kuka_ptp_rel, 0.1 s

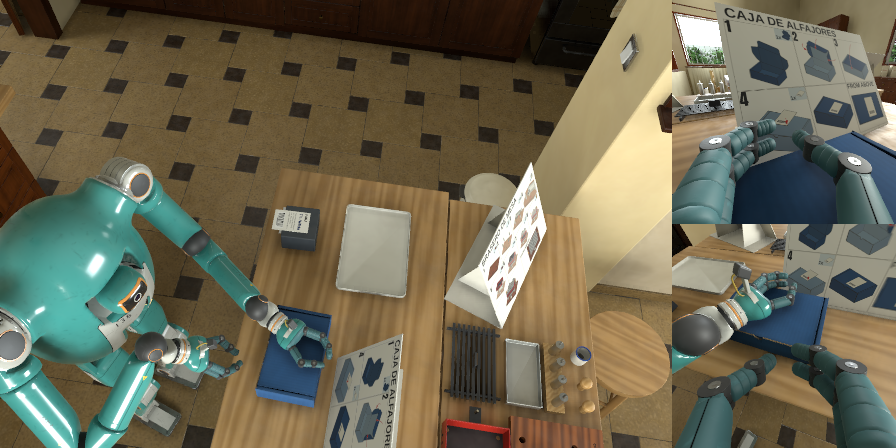R joints 41 27 -42 131 20 -88 127, 428 -2 940, 62 40 -67, 54 -84 1, 16, tips 0 -17 145, 12 16 147, -12 16 146. L joints 25 12 -19 86 -29 -16 133, 633 113 871, 97 -24 -8, -24 -97 -4, 17, tips 0 18 145, 12 -17 146, -12 -16 147. Torso joints 483. Base. Camera 793 -366 2356, -17 51 -84, 92 39 5

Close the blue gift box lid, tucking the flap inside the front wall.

R: PTP_REL {A1 0.34, A2 -0.71, A3 1.36, A4 -1.19, A5 1.80, A6 -0.50, A7 0.76}
R: GRIP(16.1)
L: PTP_REL {A1 0.47, A2 2.82, A3 -2.51, A4 2.98, A5 -0.52, A6 -3.98, A7 1.55}
L: GRIP(23.5)
L: SET_middle({middle_x 0.0, middle_y -1.1, middle_z 0.3})
